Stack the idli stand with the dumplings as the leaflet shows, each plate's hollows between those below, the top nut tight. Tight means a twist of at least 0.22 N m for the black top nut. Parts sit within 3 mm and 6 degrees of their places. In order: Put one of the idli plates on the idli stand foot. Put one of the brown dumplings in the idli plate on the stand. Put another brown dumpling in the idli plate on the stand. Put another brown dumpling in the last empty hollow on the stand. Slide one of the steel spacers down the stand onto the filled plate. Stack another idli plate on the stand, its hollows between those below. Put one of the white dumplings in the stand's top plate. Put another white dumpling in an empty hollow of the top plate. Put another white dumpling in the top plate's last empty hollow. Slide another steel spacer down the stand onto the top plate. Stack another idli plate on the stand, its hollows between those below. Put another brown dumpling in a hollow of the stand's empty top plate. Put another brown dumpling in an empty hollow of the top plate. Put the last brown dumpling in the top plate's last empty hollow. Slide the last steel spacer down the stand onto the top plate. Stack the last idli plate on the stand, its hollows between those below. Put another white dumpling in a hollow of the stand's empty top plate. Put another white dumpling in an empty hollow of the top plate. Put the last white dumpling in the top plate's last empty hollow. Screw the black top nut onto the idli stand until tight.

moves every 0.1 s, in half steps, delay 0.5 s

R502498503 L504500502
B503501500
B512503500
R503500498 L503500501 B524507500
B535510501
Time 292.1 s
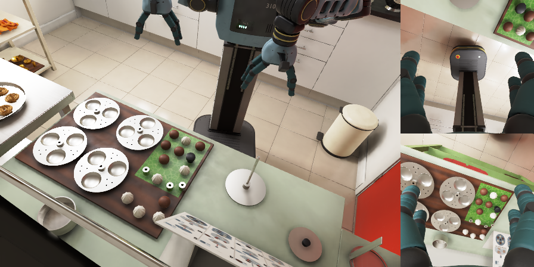C549 R477609445500600500599500488112t519434631i519566631m481566631r481434631e445579510 L558610394500600500401500512112t519566631i519434631m481434631r481566631e617569442

B543512501
B547512501
B548513501
B545512501
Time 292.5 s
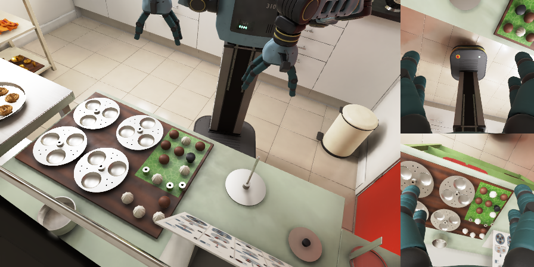C549 R477608443500600499599500488112t519434631i519566631m481566631r481434631e446579508 L559610391501600500401501512112t519566631i519434631m481434631r481566631e617569439

B539511501
B530508501
B519505500
hold
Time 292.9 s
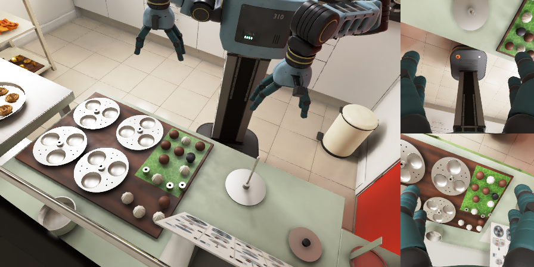C549 R481609421500600500599500488112t519434631i519566631m481566631r481434631e449578489 L562611370500600500401500512112t519566631i519434631m481434631r481566631e620569422

hold
L501496509
hold
R504500495
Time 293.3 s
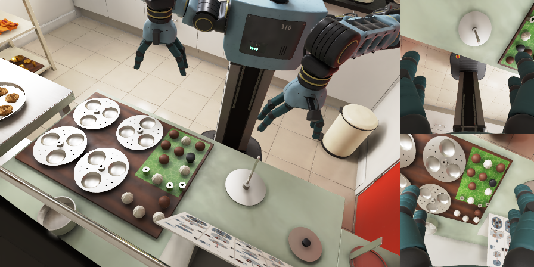C549 R483609405500600500599500488112t519434631i519566631m481566631r481434631e451579472 L565611354500600500401500512112t519566631i519434631m481434631r481566631e623569404

hold
hold
hold
hold
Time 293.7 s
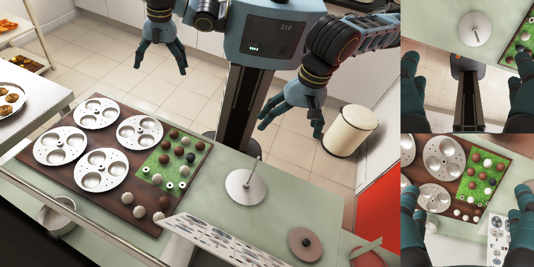C549 R483608406500600500599500488112t519434631i519566631m481566631r481434631e451579470 L564610355500600500401501512112t519566631i519434631m481434631r481566631e623569403

hold
hold
R499502503t500501500i500499500m500499500r500501500 L507502500500498500500
R483516511494494502500t500512500i500488500m500488500r500512500 L519516497506482501500
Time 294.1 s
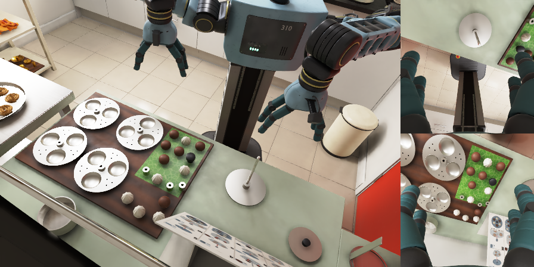C549 R483609405500600500599500488112t519434631i519566631m481566631r481434631e451579470 L565610354500600500401500512112t519566631i519434631m481434631r481566631e623569402

R464532522487488502500e476580528 L537532490510464501500
R438556534478480500500t500511500i500489500m500489500r500511500 L557554481516444502500
R418572543474476501500t500510499i500490499m500490499r500510499 L572568474521430503500
R407582548471474500500t500511500i500489500m500489500r500511500e503656599 L581576470523422506500
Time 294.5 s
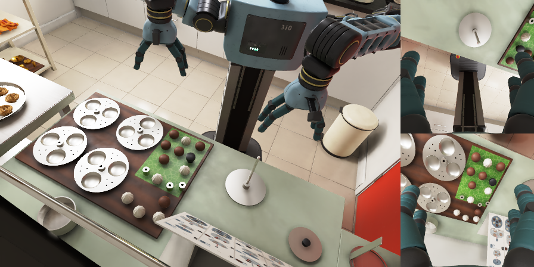C549 R483609405500600500599500488112t519434631i519566631m481566631r481434631e451579470 L565610354500600500401500512112t519566631i519434631m481434631r481566631e623569402

R405586549469474501500t500511500i500489500m500489500r500511500e526630615 L584578471523420509500
R401586554469476501500t500512500i500489500m500489500r500511500e545596629 L587578471521420510500
R400584555469474501500t500512500i500489500m500489500r500511500e557574625 L586576474521418513500
R397584554470474498500t500512500i500489500m500489500r500511500e563562609 L585576472517418515500
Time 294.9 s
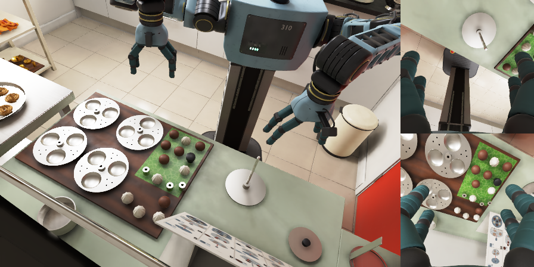C549 R475616409501600491600499497091t519447631i519554632m481554632r481446632e448591475 L571617352499600507401500488112t519566631i519434631m481434631r481566631e627571401

R396586553470474498500t500512500i500489500m500489500r500511500e563556583 L582576475516420516500
R397588551471474496500t500505500i500488500m500488500r500512500e556552559 L571566477511432517500
R399588550469472494500t500505500i500495500m500495500r500505500e545546535 L555552482507448514500
R399588550470472491500t500503500i500494500m500494500r500506500e529538514 L535530491504468509500
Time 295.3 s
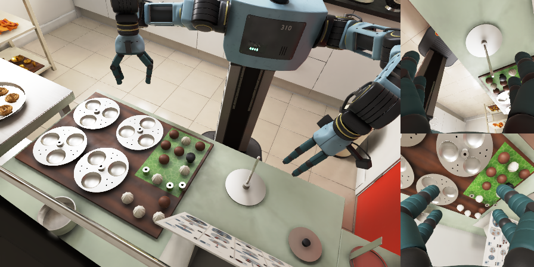C549 R458631416506596472599498514065t519461631i519542631m481542631r481458631e451617494 L586631346487598518419500441112t519566631i519434631m481434631r481566631e639579398

R399590550470474491500t500505499i500495499m500495499r500505499e512528497 L517512496
R400590548472474490500t500510497i500486496m500486496r500514496e494518477
R403586545472474490500t500501500i500498500m500498500r500502500e478506459
R417572538477478491500t500498500e467496450
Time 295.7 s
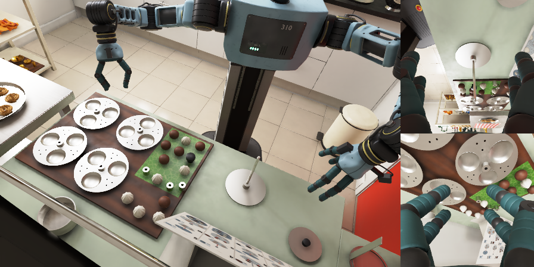C549 R439646425515589457595499530041t519472631i519529632m481529632r481471632e462627510 L599644342469594516454500411112t519566631i519434631m481434631r481566631e653586398

R436554530483484492500t500495501
R464530519491492497500t500497501
Ri500502500m500502500r500498500
hold
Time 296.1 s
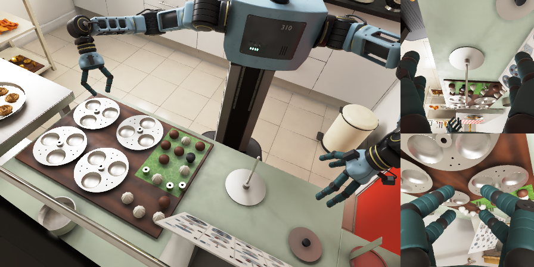C549 R421662433530578445588499547026t519479630i519521630m481521630r481479630e465633511 L602647341465593514463500407112t519566631i519434631m481434631r481566631e658588400

hold
hold
hold
hold
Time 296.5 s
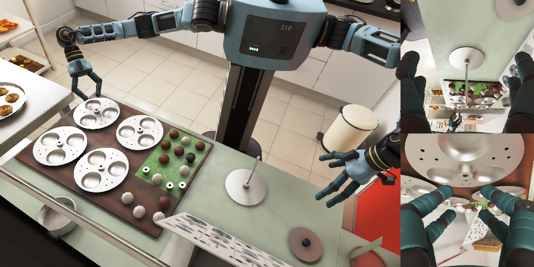C549 R411671437540570441583499555033t519475631i519524631m481524631r481476631e459632503 L601647341465593514463500407112t519566631i519434631m481434631r481566631e658588400

R501496502
L503498505
hold
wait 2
R511512491 L503500501
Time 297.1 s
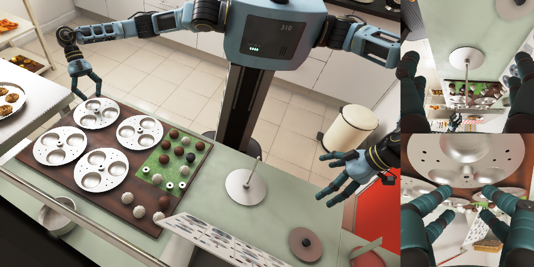C549 R411671437539571441584500555034t519475631i519525631m481525631r481475631e459632502 L601647341465593514463500407112t519566631i519434631m481434631r481566631e658588400

R518528481
R523542470
R524546467
R522538471
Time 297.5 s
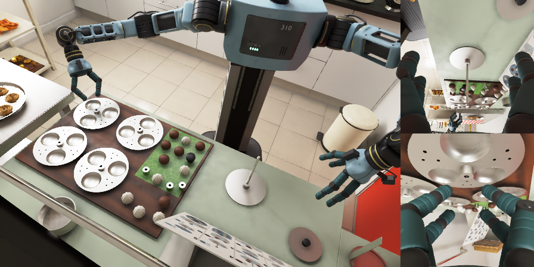C549 R411671438539571441584500555034t519475631i519525631m481525631r481475631e459632502 L602647341465593514463500407112t519566631i519434631m481434631r481566631e659588400

R516528480t500507500i500494500m500494500r500506500
R511516491t500503499i500497499m500497499r500503499
R507508496t500509497i500486496m500486496r500514496e503510493
Rt500506500i500495500m500495500r500505500
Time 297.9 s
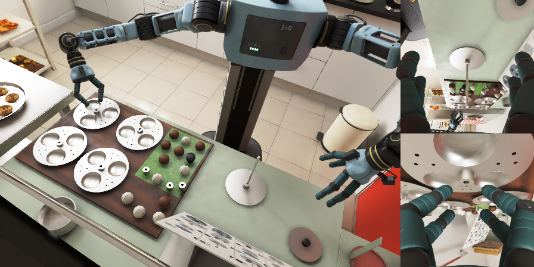C549 R414676434539571441583500555034t519475631i519525631m481525631r481475631e460633502 L602647341465593514463500407112t519566631i519434631m481434631r481566631e658588400

Rt500501501
Rt500497501i500504501m500499502r500501502
Rt500502499i500499499m500500501r500500501
Rt500511496i500486495m500487495r500513495
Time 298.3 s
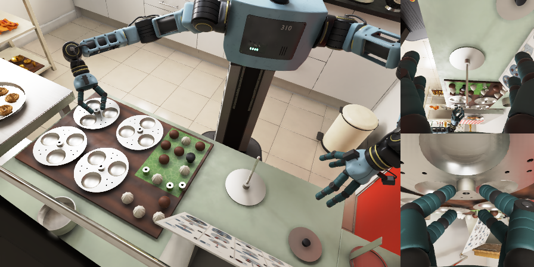C549 R416682430539571441583500555027t519479631i519522631m481522631r481478631e460635501 L602647341465593514463500407112t519566631i519434631m481434631r481566631e658588400

Rt500518493i500475489m500478489r500522489
Rt500516494i500477491m500480490r500520490
R506480501t500509497i500487495m500496498r500504498
R512452497
R541428482t500509497i500485495m500497499r500503499
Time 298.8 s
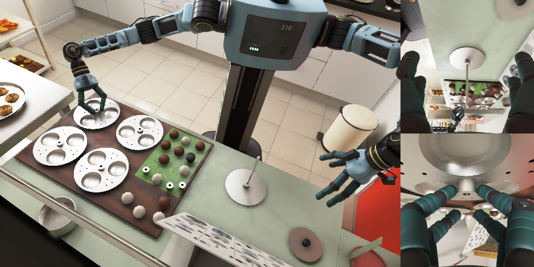C549 R416682430539571441584500555024t519480631i519520631m481516631r481484631e461636501 L602647341465593514463500407112t519566631i519434631m481434631r481566631e658588400

R580420461t500508497i500486495m500498499r500502499e521506532
R615428445t500511497i500483494m500495498r500505498e531518532
R633438436t500513496i500480492m500492496r500508496
R639446431t500515494i500477489m500489494r500511494e514492529
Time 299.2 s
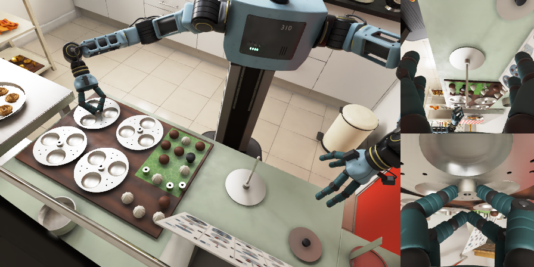C549 R416681430539571441584500555018t519483630i519517630m481506627r481494627e461636501 L602647341465593514463500407112t519566631i519434631m481434631r481566631e658588400

R641450430t500517493i500474488m500486493r500514493e496466527
R645452430t500518492i500471486m500484491r500516491
R645454430t500519491i500470484m500483490r500517490
R645454430e473478477
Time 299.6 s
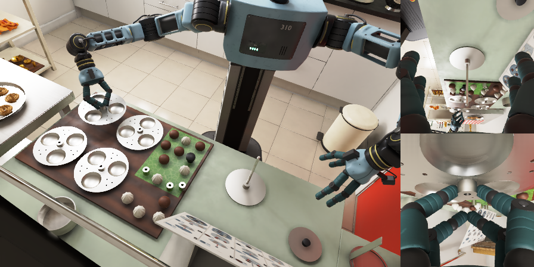C549 R430668422538571441584500555018t519483630i519517630m481506627r481494627e466637508 L602647341465593514463500407112t519566631i519434631m481434631r481566631e658588400

R645454430e463476459
R644452431e448452448
R642452432e435412431
R644452431e431390407
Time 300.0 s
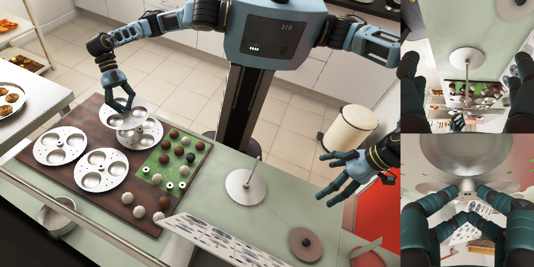C549 R452660411538572441584500554017t519484630i519517630m481505627r481495627e465633511 L602647341465593514463500407112t519566631i519434631m481434631r481566631e658588400

R647452429
R648454430
R647452431
R645454430497498499500
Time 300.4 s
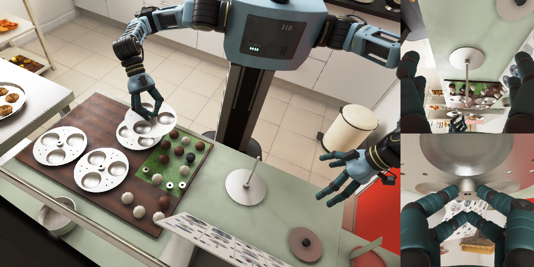C549 R477653398538572441584500555017t519484630i519517630m481505627r481495627e459627506 L602647341465593514463500407112t519566631i519434631m481434631r481566631e658588400

R645456430e526392329 L502498503
R647464429
R647474429
R645486430e591438348
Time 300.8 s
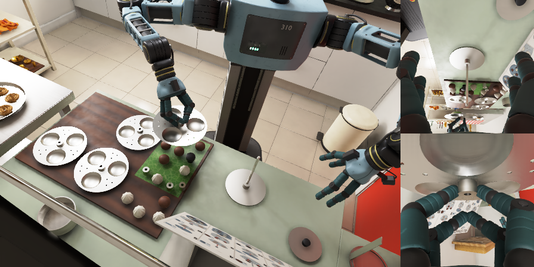C549 R503645385538571441584500555017t519484630i519517630m481505627r481495627e448608486 L602647341465593514463500407112t519566631i519434631m481434631r481566631e658588400

R639498434e601458366
R617504444e591478394
R586504460e571490426
R552500477e544496458
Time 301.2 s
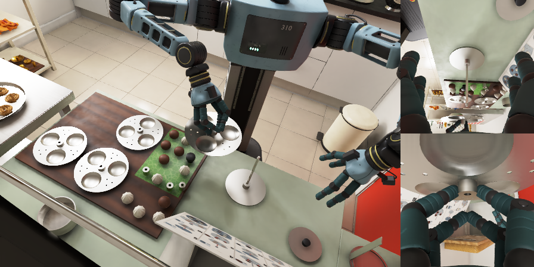C549 R528638372538571442583500555017t519484630i519517630m481505627r481495627e451590456 L602647341465593514463500407112t519566631i519434631m481434631r481566631e659587400

R523498492
hold
R500498500499498498500
hold
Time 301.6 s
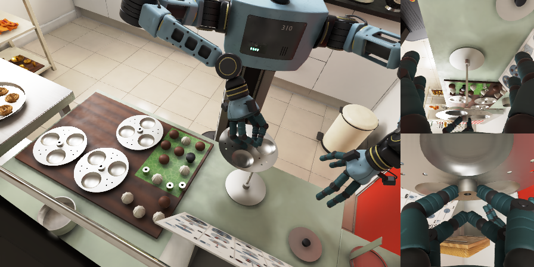C549 R552637360539572442583500555017t519484630i519517630m481505627r481495627e467581432 L602647341465593514463500407112t519566631i519434631m481434631r481566631e659587400

hold
R498498501
R494504499
R492512498
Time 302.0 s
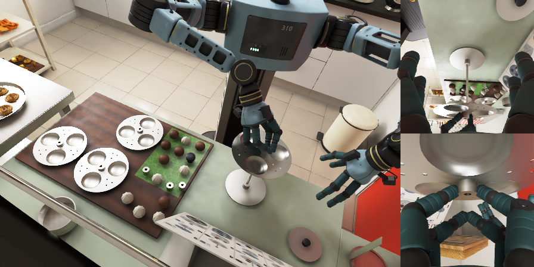C549 R559638357539571441583500555017t519484630i519517630m481505627r481495627e473580427 L602647341465593514463500407112t519566631i519434631m481434631r481566631e659588400

R493520497
R496522501
R499516503
hold
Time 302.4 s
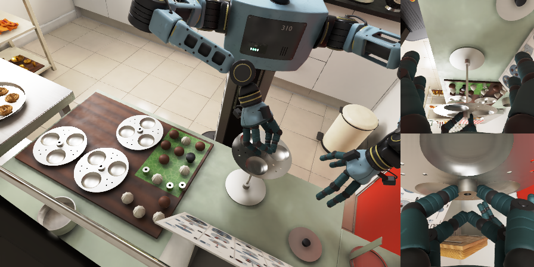C549 R559638357540571441583500556017t519484630i519517630m481505627r481495627e473580427 L602647341465593514463500407112t519566631i519434631m481434631r481566631e659588400

hold
R499498503
hold
hold
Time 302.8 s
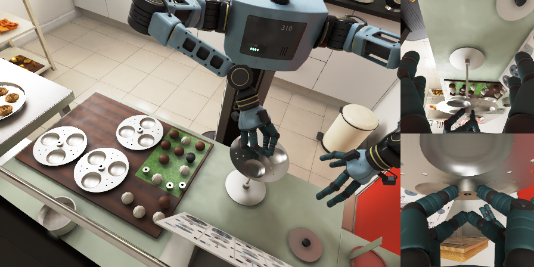C549 R558641356540571441583500556017t519484630i519517630m481505627r481495627e472582426 L602647341465593514463500407112t519566631i519434631m481434631r481566631e659588400

hold
hold
R498498504
hold
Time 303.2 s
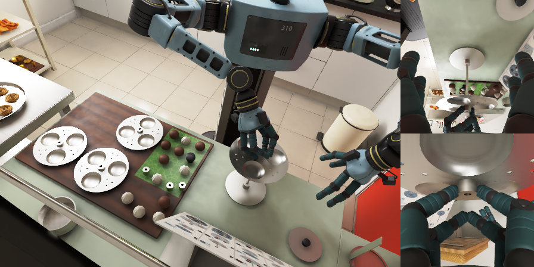C549 R558642356540571441583500556017t519484630i519517630m481505627r481495627e472583426 L602647341465593514463500407112t519566631i519434631m481434631r481566631e659588400

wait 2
R499526503
R499554503t500518492i501469483e507524486
R499584503e510542479
R499594503e506562479
R498600504e501582483
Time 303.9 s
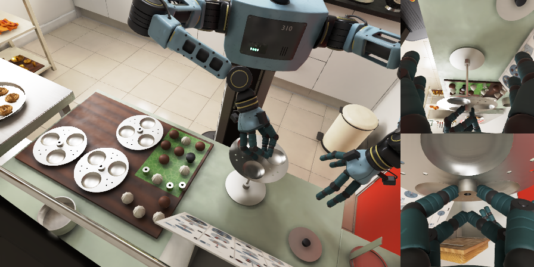C549 R558642356540571441583500556017t519484630i519517630m481505627r481495627e472583426 L602647341465593514463500407112t519566631i519434631m481434631r481566631e659588400

R498602504e503594486
R499600506e501600494 Le495504496
R501594504e503598501
R498572504e504572502
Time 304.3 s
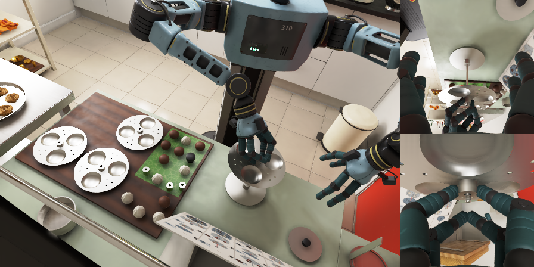C549 R558650356540571441583500556017t519484630i519517630m481505627r481495627e473587424 L602647341465593514463500407112t519566631i519434631m481434631r481566631e659588400

R498548504t500514495i501476489m500487493r500513493e504544502
R498524504t500505499i500491497m500496498r500504498e504528502
R499512503t500499500i500501500m500501500r500499500e502522503
Rt500497500i500503500m500503500r500497500
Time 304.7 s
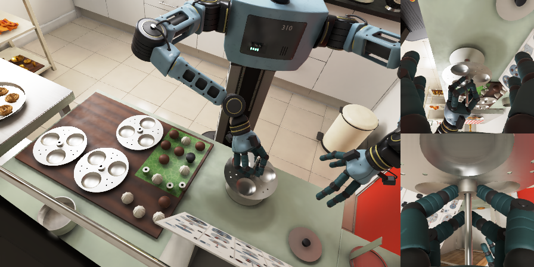C549 R558668356540571442583500556017t519484630i519517630m481505627r481495627e473602422 L602647341465593514463500407112t519566631i519434631m481434631r481566631e659588400

Rt500495499i500505500m500505500r500495500
Rt500492500i500508500m500513502r500487502
Rt500491500i500509500m500514503r500486503
Rt500492501i500509501m500513504r500487504
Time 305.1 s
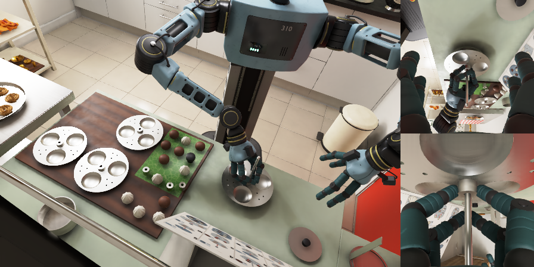C549 R558679356540571441583500556018t519483631i519517630m481506627r481494627e473612423 L602647341465593514463500407112t519566631i519434631m481434631r481566631e659588400

R499496506t500491500i500508500m500513502r500487502
R485482524t500496500i500503500r500490501
R467466544t500499500i500501500m500507500
R428452558500498500500
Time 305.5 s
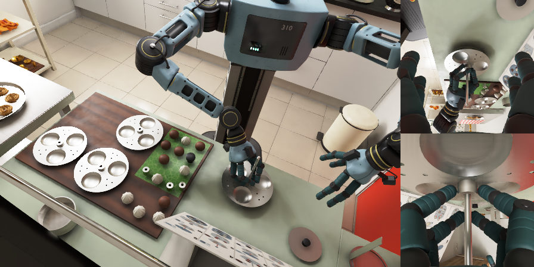C549 R558679356540571441583500556026t519479630i519521630m481511627r481489627e473614423 L602647341465593514463500407112t519566631i519434631m481434631r481566631e659588400

R392450558500494500500e416448590
R361458540500492500500
R347470523500492500500
R342482523500492500500
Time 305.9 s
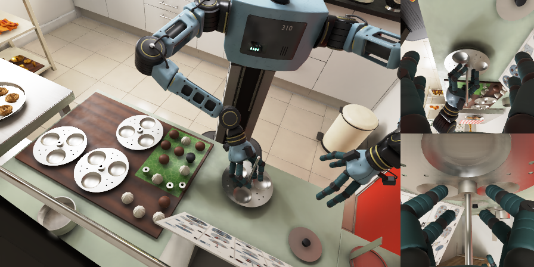C549 R557678358540571441583500556046t519468630i519531631m481527631r481473631e470613426 L602647341465593514463500407112t519566631i519434631m481434631r481566631e659588400

R345490538500492500500
R358496568500492500500
R375500597500492500500
R396506622500492500500
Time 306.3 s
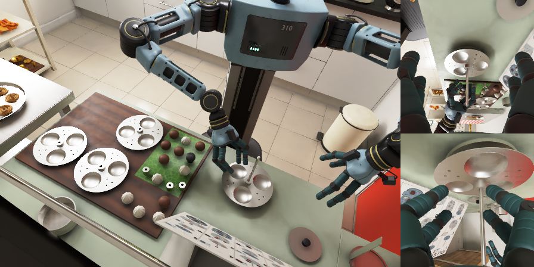C549 R540671366541571442581501558044t519470631i519530631m481530630r481470631e458606439 L602647341465593514463500407112t519566631i519434631m481434631r481566631e659588400

R412510635502492499500
R425514644502490499500
R437514643502490499500e556520664
R452512623500492500500e562518637
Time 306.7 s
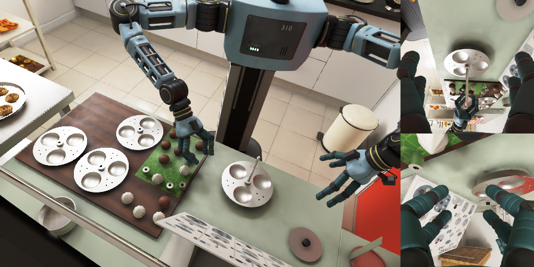C549 R513669373544571444578501562044t519470631i519530631m481530630r481470631e448603463 L602647341465593514463500407112t519566631i519434631m481434631r481566631e659588400

R468508596500494500500
R483506557
hold
hold
